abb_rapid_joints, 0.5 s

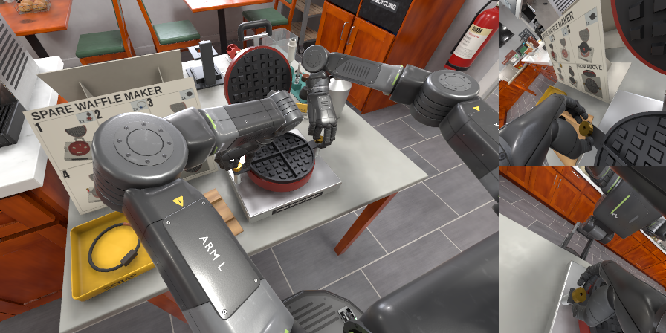R joints 105 17 -97 51 126 -114 -129, 531 -142 898, 0 1 -100, -98 20 1, 33, tips 15 22 124, 24 71 125, 6 70 126, -10 40 66, -22 39 60. L joints 122 19 -115 97 83 -97 134, 531 133 899, 0 0 -100, -48 -88 0, 33, tips 15 -23 125, 24 -71 126, 6 -71 126, -10 -40 66, -21 -39 60. Torso joints 193. Base. Camera 133 266 1394, 59 -25 -77, -39 -92 0
T_ROB_R: MoveAbsJ [104.5,17.4,-97.3,51.3,126.4,-114.2,-129.1], vmax, fine, tool0;
T_ROB_R: g_MoveTo 33.0;
T_ROB_R: Set_thumb [15.2,22.5,124.2];
T_ROB_R: Set_index [23.9,70.6,125.3];
T_ROB_R: Set_middle [6.2,70.3,125.6];
T_ROB_R: Set_ring [-9.9,40.3,65.9];
T_ROB_R: Set_little [-21.6,39.0,59.6];
T_ROB_L: MoveAbsJ [121.8,19.4,-114.6,97.2,83.2,-97.2,133.6], vmax, fine, tool0;
T_ROB_L: g_MoveTo 32.8;
T_ROB_L: Set_thumb [14.8,-22.9,124.5];
T_ROB_L: Set_index [23.8,-70.8,125.5];
T_ROB_L: Set_middle [5.9,-70.6,125.6];
T_ROB_L: Set_ring [-9.7,-40.2,65.9];
T_ROB_L: Set_little [-21.0,-38.8,60.0];
Set_torso [193.0];
Set_base [0.0,0.0,0.0];

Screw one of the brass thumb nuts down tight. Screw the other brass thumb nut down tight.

T_ROB_R: MoveAbsJ [104.7,16.7,-97.7,50.8,125.8,-114.7,-129.2], vmax, fine, tool0;
T_ROB_R: g_MoveTo 31.8;
T_ROB_R: Set_thumb [15.2,24.4,124.2];
T_ROB_R: Set_index [23.9,68.0,125.3];
T_ROB_R: Set_middle [6.2,67.4,125.6];
T_ROB_R: Set_ring [-9.9,40.2,65.5];
T_ROB_R: Set_little [-20.9,39.1,58.9];
T_ROB_L: MoveAbsJ [121.8,19.3,-114.6,96.9,83.7,-97.4,133.8], vmax, fine, tool0;
T_ROB_L: g_MoveTo 31.2;
T_ROB_L: Set_thumb [14.7,-25.9,124.5];
T_ROB_L: Set_index [23.8,-67.9,125.5];
T_ROB_L: Set_middle [5.9,-67.6,125.6];
T_ROB_L: Set_ring [-9.8,-40.2,65.2];
T_ROB_L: Set_little [-20.7,-38.7,59.9];
Set_base [-0.2,-0.2,0.0];
